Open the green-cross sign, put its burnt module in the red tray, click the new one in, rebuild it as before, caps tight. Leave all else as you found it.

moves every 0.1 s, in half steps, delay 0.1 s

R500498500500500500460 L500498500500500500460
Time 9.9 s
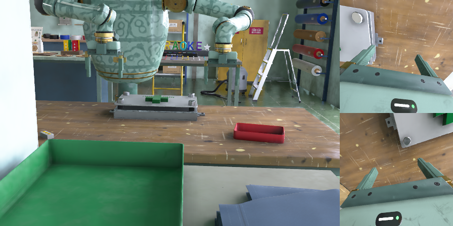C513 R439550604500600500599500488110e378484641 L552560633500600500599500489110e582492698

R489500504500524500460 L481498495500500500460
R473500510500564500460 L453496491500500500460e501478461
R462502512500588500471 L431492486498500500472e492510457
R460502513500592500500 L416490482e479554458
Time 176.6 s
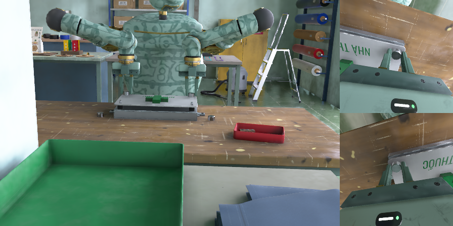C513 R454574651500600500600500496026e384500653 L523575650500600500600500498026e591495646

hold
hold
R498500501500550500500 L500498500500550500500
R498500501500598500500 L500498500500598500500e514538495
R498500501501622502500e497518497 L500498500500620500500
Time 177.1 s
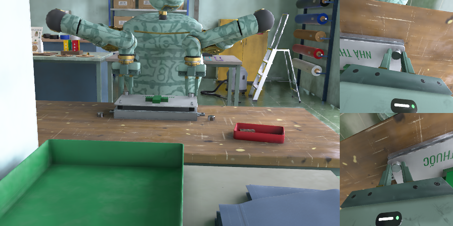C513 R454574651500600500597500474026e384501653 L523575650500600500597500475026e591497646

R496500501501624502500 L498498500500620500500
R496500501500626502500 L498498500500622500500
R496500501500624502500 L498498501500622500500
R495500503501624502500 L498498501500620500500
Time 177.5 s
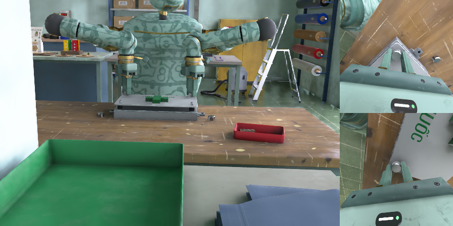C513 R454574651501600500543499410026e383505652 L523575650500600500544500410026e594505645

R495500503501624502500 L498498501500622500500
R495500503501624502500 L498498501500622500500
R495500503501624502500 L498498501500622500500
R495500503501624502500 L497498503500622500500
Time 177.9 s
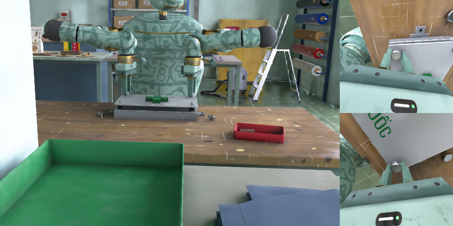C513 R454574651501600499459500409026e382510652 L523575649500600500459500409026e595512645

R497500503501624502500 L497498503498620500500
R497500505501626502500e500522498 L497498503499620498500e499540496
R497500505501624502500 L497498503500622498500
R497500505501624502500 L497498503500622500500
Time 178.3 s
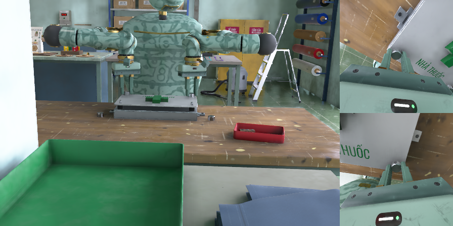C513 R454574651501600499404501474026e381516652 L523575649500600500404500473026e595519644

R497500505501624502500 L497498503500622500500
R499500506501624502500 L499498504500622500500
R499500504501624502500 L499498504500620498500
R499500504501622502500 L500498502500620498500
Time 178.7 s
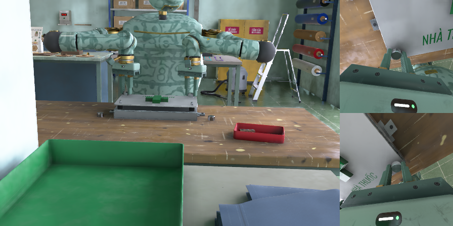C513 R454574651501600499418501557026e381522651 L523575649500600500417500557026e595527644

R499500504501622502500 L500498502500622500500e491542502
R499500504502622500500 L500498502498622500500
R499500504502624500500 L500498502498620500500
R499500504502622500500 L500498500498620500500
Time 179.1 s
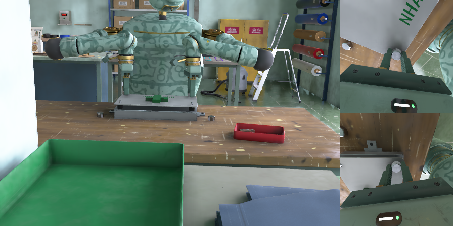C513 R454574651500600499491501600026e382529651 L523575650500600500490500600026e593535645

R500500502502614500500 L500498500498614500500e491540504
R500500502502572500500 L500498500498574500500
R500498502502528500510 L500498500498528500510
hold
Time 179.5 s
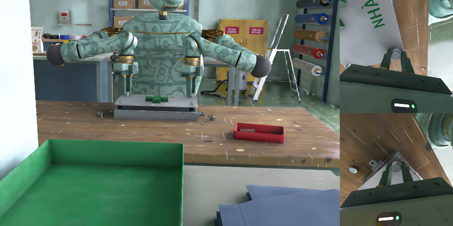C513 R454574652500600500553500585026e383535652 L523575650500600500552500585028e592542645

hold
R502500500500500500500
R502500500500492500500 L502500500500492500500
R500500502500454500500 L502500500500454500500
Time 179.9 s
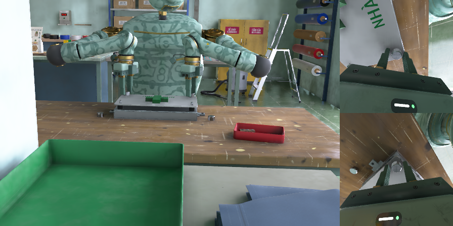C513 R454574652500600500554500584036e383535652 L523575650500600500552500585036e592542645

R500498502500412500500 L500498500500412500500
R500498502500388498500 L500498502500388502500e509466498
R500498500500384498500 L500498502500384502500
R500498500500384498500 L500500502501384502500
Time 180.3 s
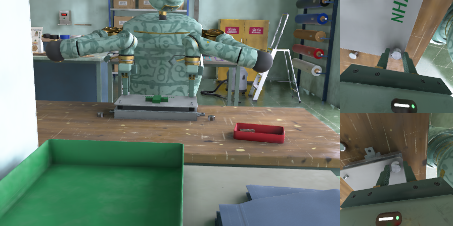C513 R454574652500600500494500600036e383531651 L523575650500600499492501600036e593536645

R500498502500384500500 L500498502501384502500
R500500502500384500500 L500498502500384500500
R500500502500384498500 L500498502500384500500
R498498501500384498500 L500498500500384500500e502470499
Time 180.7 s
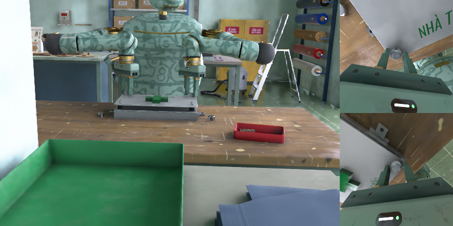C513 R454574652500600500422500562036e382524651 L523575650500600500421500561036e594528644

R500498500500384498500 L502498500500384502500
R500498500500384498500 L501500502500384502500
R500498500500384498500 L500500502500384500500
R500498502499384498500 L500498502500384500500
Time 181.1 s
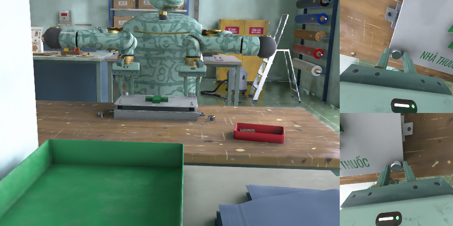C513 R454574651500600501401500483036e381518651 L523575650500600500402500482036e595522644

R500500502499384498500 L500498500500384500500
R500500502500384500500 L501498502500384500500
R500498500500384500500e504466501 L500498502500384500500
R500498500500384498500 L500498502500384502500
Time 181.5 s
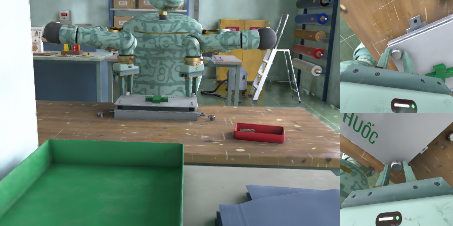C513 R454574652500600500446500416036e382513652 L523575650500600500448500415036e595514644

R500498502500384498500 L500500500500384502500
R500498502500384498500 L500500502500384500500e496474501
R500498500500392498500 L500498502500390500500
R500500500500430500500 L500498502500430500500
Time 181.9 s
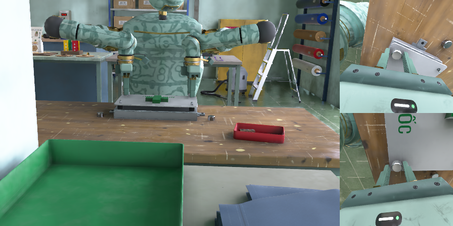C513 R454574652500600500526500403036e382507652 L523575650500600500528500404036e594507645

R500500502500472500464 L500498500500472500464
hold
R500498500
R499498504
